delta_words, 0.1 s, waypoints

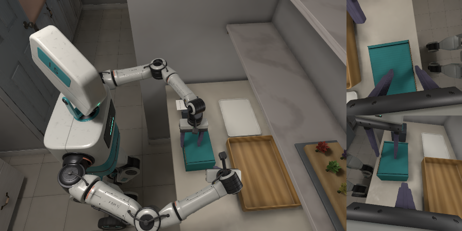R 201 945 404, 0 84 54, 100 0 0, 0. L 96 989 558, -4 99 -15, -99 -5 -9, 75. Base. Camera 1089, 1 80 60, 100 -1 0

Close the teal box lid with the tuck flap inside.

R away 1 cw 1 L up 40 tipaway 0 close 1 B500500500
